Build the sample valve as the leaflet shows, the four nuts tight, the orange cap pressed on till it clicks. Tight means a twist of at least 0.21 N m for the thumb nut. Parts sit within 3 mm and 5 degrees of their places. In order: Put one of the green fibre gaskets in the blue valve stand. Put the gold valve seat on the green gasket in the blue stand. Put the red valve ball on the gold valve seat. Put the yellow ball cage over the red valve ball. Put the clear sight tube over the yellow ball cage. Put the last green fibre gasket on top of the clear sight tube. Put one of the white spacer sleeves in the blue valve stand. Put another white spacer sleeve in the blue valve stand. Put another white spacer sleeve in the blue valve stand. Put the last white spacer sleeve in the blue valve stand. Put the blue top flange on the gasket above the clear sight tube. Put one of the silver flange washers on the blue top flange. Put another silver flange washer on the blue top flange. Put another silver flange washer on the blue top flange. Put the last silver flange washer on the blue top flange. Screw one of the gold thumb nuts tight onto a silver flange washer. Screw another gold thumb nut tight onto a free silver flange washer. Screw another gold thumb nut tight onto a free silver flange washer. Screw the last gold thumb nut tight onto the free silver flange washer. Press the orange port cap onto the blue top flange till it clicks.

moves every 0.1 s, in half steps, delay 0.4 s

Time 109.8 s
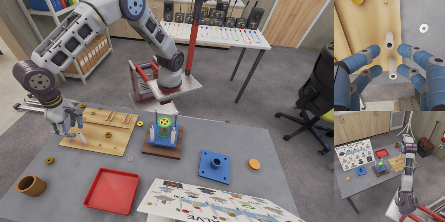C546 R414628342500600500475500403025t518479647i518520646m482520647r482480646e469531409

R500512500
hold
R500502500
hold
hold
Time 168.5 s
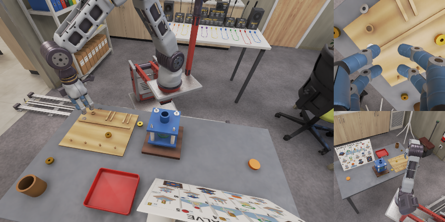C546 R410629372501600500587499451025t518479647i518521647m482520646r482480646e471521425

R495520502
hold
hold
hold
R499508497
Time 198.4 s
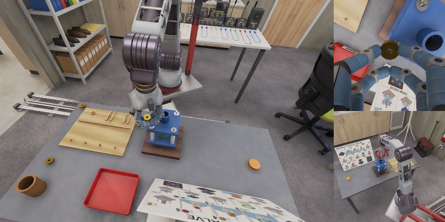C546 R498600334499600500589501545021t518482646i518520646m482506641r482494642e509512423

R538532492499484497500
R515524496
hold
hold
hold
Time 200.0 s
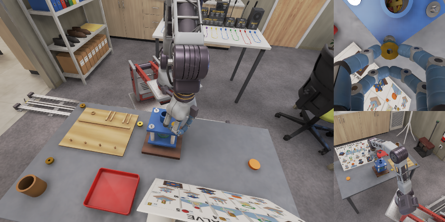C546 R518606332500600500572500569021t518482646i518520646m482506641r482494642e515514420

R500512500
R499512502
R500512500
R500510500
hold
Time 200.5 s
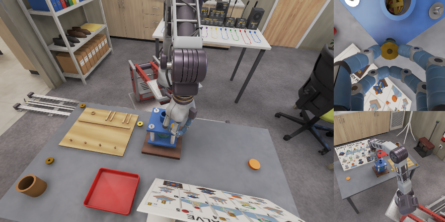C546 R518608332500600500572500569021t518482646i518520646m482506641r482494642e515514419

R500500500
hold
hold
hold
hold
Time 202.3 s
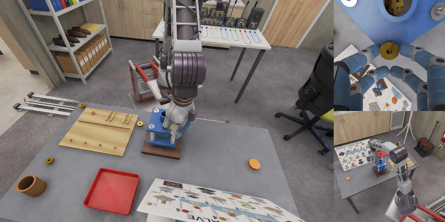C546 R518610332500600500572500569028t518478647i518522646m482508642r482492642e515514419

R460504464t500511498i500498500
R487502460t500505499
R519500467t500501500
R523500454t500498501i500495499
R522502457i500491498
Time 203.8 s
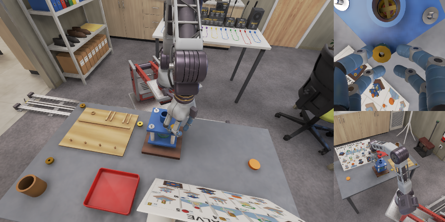C546 R518610337500600500572500570032t518472648i518520646m482516645r482484645e515512423

R525500454
R522502457i500492499
R538502497i500488498m500501500r500499500
R543500535i500487498
R511498544i500495499m500501500r500499500
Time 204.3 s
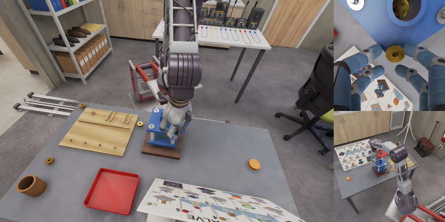C546 R517610329500600501572500569033t519481646i518530648m482517646r482483646e515515416

R480500535i500501500m500502501r500498501
R475500546t500502500
R478502543i500503500m500501500
R462502503t501511498r500499500
R460502464t500512497
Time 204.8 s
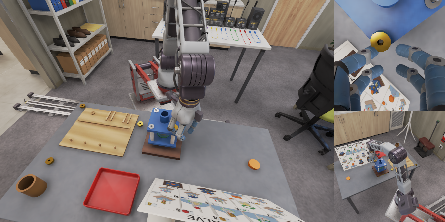C546 R520610333500600499572500570030t518472648i518519646m482519646r482481646e516514420

R488502458t500505499
R520500465t500499500m500501500
R523500454
R521502459i500492499
R537500498i500488498
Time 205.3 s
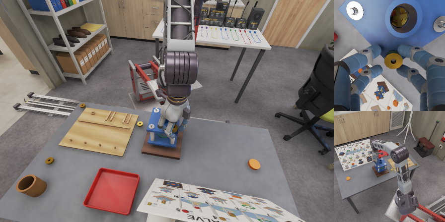C546 R514610332500600501572499569026t518482646i518524647m482519646r482480646e514514419

R542498537i500487497
R512498542i500495499
R480502535i500501500r500499500
R475502546i500503501
R478502543t501506499
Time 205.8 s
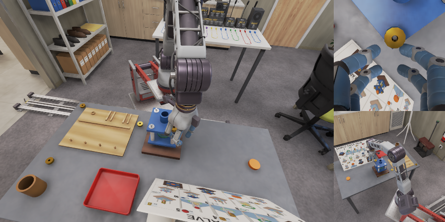C546 R522610330500600500572500569024t519480646i518519646m482520646r482480646e517515417

R462502503t501511498
R459502466t500511497
R488502458t500503499
R521500463t500499500
R525500454
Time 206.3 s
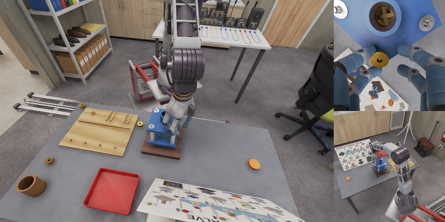C546 R515611335500600500572500570025t519479647i518520646m482520646r482479646e515512423

R521502459i500492498
R537500498i500489497
R543498535i500488497
R512498542i500495499
R480502535i500500501
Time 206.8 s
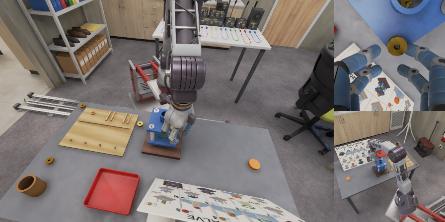C546 R519611326500600500572500569030t519480646i518526648m482520646r482479646e515516414

R475502546i500502501m500501501
R478502543i500502501
R462502503t501511498
R459502466t500511498i500501500
R488502458t500504499
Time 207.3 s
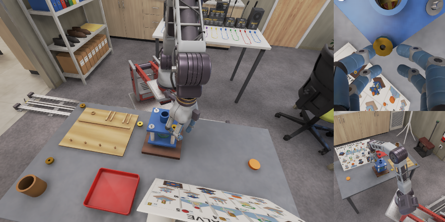C546 R519610335500600499572500570033t518470648i518519646m482520646r482479646e516513422

R520500465t500499500
R525500454
R521502459i500492498
R537500498i500489498
R543498535i500488497
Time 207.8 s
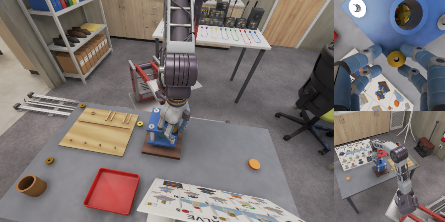C546 R516611331500600500572499569030t519481646i518528648m482521647r482479646e515515418

R512498542i500495499
R480502535i500500501
R475500546i500502501
R481502546t501506499i500502501
R476502517t501511498
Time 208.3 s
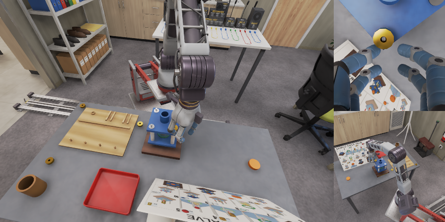C546 R522611331500600499572500569025t518478647i518518646m482521647r482479646e517514418

R471502487t500511498i500501500
R479500485t500507498
R492498494t499500500
Rt500497501
hold
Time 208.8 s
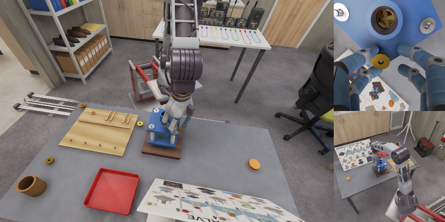C546 R515611336500600500572500569023t519481646i518521647m482521647r482479646e515513422

R498500499
R491502491
R483502480
R498502477
R522498475
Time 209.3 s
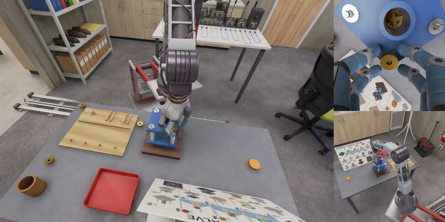C546 R515611335500600500572500569025t519479647i518521647m482521647r482479646e514513422

R530500463
R522502448i500493498
R528500476i500489498
R546500521i500486497
R531496545i500489498
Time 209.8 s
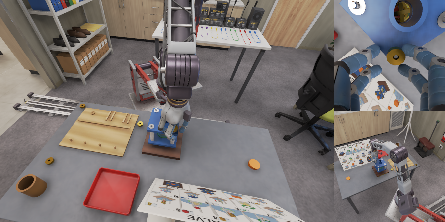C546 R517611329500600501572500569035t519479647i518530648m482522647r482479646e515515417

R493500537i500499500
R474500538i500503500
R479502550i500504501
R472500524t501509498
R454502479t500512497
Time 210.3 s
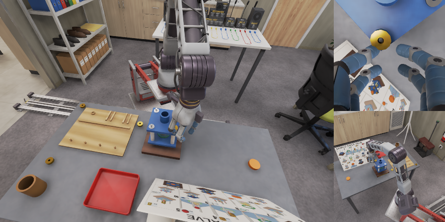C546 R522611332500600499572500569026t518475648i518517646m482522647r482479646e517514419

R470502458t500509497
R507500463t500501499
R526500462t500498501
R521502450
R528502476t500498501i500490498
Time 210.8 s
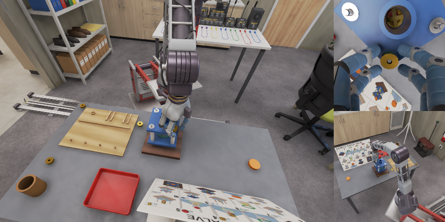C546 R513611333500600500572500569025t519482646i518522647m482522647r482479646e514514419

R546500521i500487497
R529498544i500490498
R493500537i500498500
R474500538i500502501
R481500551
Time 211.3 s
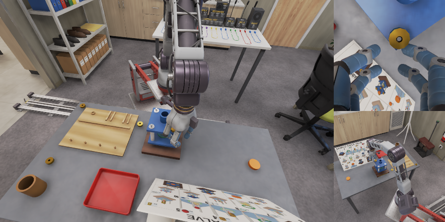C546 R522611330500600500572500569024t519479647i518520646m482522647r482479646e517516416

R472500524t501508498i500502500
R454502479t500512497
R470502458t500509498
R507500463t500501500
R526500462t500498501
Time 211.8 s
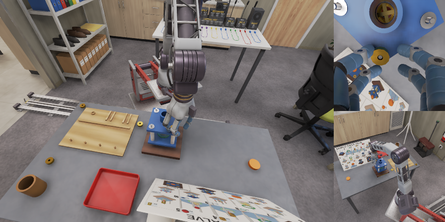C546 R516611336500600500572500569027t519477647i518521647m482522647r482479646e515512423

R521502450i500494499
R528502476t500498500i500490498
R546500519i500486497
R530498542i500489498
R493500537i500498500
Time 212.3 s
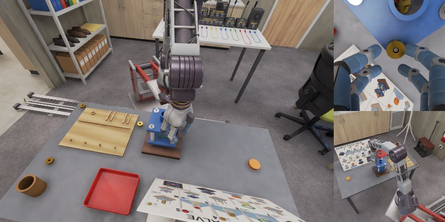C546 R518611326500600500572500569034t519480647i518530648m482522647r482479646e515516415

R474500538i500502500
R478500552502500501500i500503501
R471502526502490501500t501508498
R456502480502478501500t501513498
R474502458503468499500t500510498i500501500
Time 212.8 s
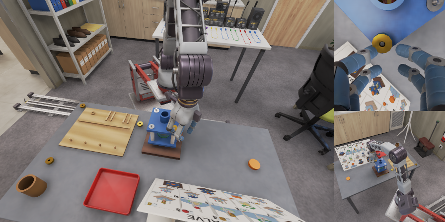C546 R520611333500600499572500570030t517472648i518518646m482522647r482479646e516513420

R514500471500466500500t500501500
R535500493500464500500
R530500504498466499500t500497501i500495499
R513500509500476500500
R505500507i500494498
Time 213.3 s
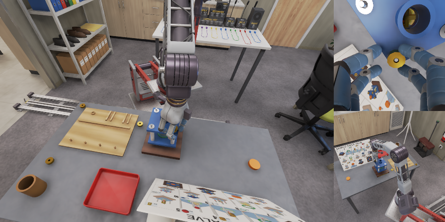C546 R515611332500600501557500582027t519482646i518525647m482522647r482479646e514514418

R501502503500498500500i500496499
hold
hold
Ri500499500m500496499r500502500
Ri500501500m500494499r500506500
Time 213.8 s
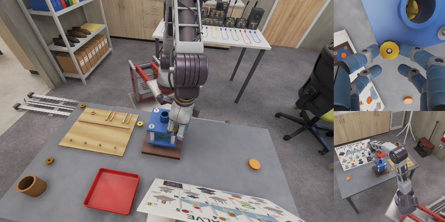C546 R519611333500600500542500591026t519479647i518521646m482522647r482479646e516514420

R499500497500506500500r500509500
R499500497500518500500m500495500r500504500
R497500496500530500500m500496500r500505500
R497500496500536500500m500496500r500503500
R496500496500536500500t500505498i500495498m500496498r500505498
R496500496500536500500t500518493i500476491m500479490r500522489
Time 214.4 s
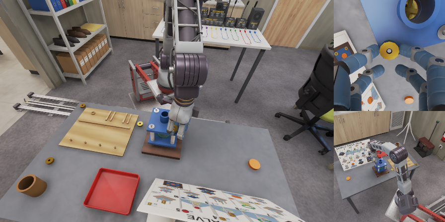C546 R519611333500600500549500587027t519479647i518522646m482515646r482486646e516514419

R496500496500536500500t500529486i500461479m500465478r500535477
R497500496500536500500t500532482i500456473m500464474r500536473
R496500496500538500500r500533476
R496498496500538500500t500532482
R495498497500538500500
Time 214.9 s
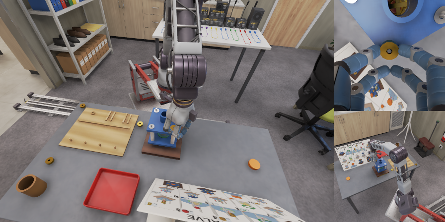C546 R518611332500600500572500570021t518482646i518519646m482506643r482496643e515514418

R495498497500536500500
R496498498500534500500
R497498496500526500500
R499498497500518500500
R498498499500514500500
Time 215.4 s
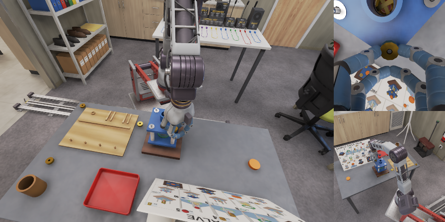C546 R516611331500600500591500541020t517483646i518519645m482506643r482496642e515515418

R498498499499514502500
R498498499499514502500
R499498497500512500500
R499498497500512500500
R498498499500514500500
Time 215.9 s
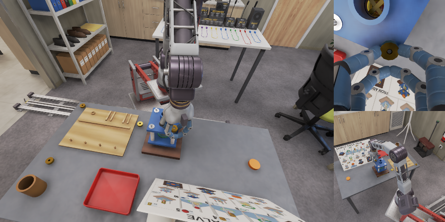C546 R516611331500600500596500528020t517483646i518519645m482506643r482496642e515515418

R500500500500498500500t502531483i499457473
Ri498457473
Ri498457473
Ri498457473
Ri498457473
